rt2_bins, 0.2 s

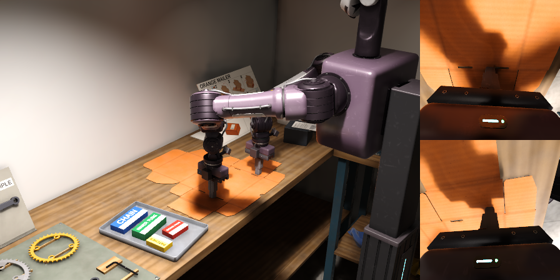R 476 -61 865, 1 0 -100, -100 -6 -1, 0. L 478 199 865, -1 0 -100, -100 -5 1, 0. Base. Camera -602 1311 1770, 64 -65 -41, -71 -70 1

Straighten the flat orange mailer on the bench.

0 128 128 128 128 128 128 254 128 128 128 128 128 128 255 128 128 128
